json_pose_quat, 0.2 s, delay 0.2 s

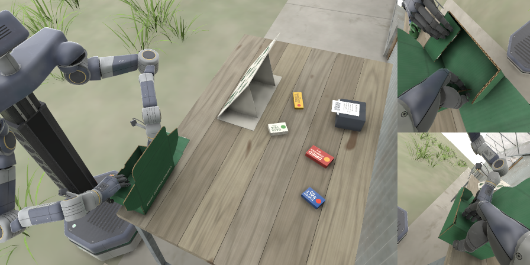R 410 -94 885, 1 27 -96, 0 96 27, 65, tips 15 7 125, 21 87 125, 3 86 126, -13 87 121, -28 89 109. L 478 122 847, 16 27 -95, -10 96 26, 19, tips 18 -43 123, 19 -56 122, 2 -98 123, -12 -107 122, -28 -105 102. Base. Camera 1052 -436 1922, -35 54 -76, 89 45 -9
{"right": {"position": [0.410, -0.094, 0.885], "rotation": [0.007, 0.001, 0.991, 0.134], "gripper": 0.065, "thumb": [0.015, 0.007, 0.125], "index": [0.021, 0.087, 0.125], "middle": [0.003, 0.086, 0.126], "ring": [-0.013, 0.087, 0.121], "little": [-0.028, 0.089, 0.109]}, "left": {"position": [0.478, 0.122, 0.847], "rotation": [0.085, -0.039, 0.987, 0.133], "gripper": 0.019, "thumb": [0.018, -0.043, 0.123], "index": [0.019, -0.056, 0.122], "middle": [0.002, -0.098, 0.123], "ring": [-0.012, -0.107, 0.122], "little": [-0.028, -0.105, 0.102]}, "base": [0.000, 0.000, 0.000]}

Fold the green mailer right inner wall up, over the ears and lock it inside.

{"right": {"position": [0.414, -0.095, 0.879], "rotation": [0.001, -0.004, 0.992, 0.126], "gripper": 0.058, "thumb": [0.015, 0.011, 0.125], "index": [0.021, 0.084, 0.125], "middle": [0.004, 0.086, 0.126], "ring": [-0.013, 0.080, 0.121], "little": [-0.027, 0.083, 0.109]}, "left": {"position": [0.479, 0.127, 0.834], "rotation": [0.073, -0.036, 0.985, 0.155], "gripper": 0.004, "thumb": [0.019, -0.063, 0.113], "index": [0.019, -0.045, 0.118], "middle": [0.004, -0.108, 0.124]}}
